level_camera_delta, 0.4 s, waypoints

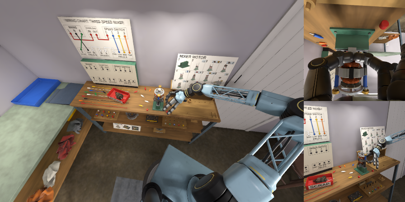R 123 727 529, -78 62 8, -12 -1 -99, 0, tips 0 -12 158, 30 118 162, 0 7 160, -30 116 165. Camera 805, 0 81 58, 100 0 0

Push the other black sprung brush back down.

R496500500t500502499i500488509m500495498r500499501
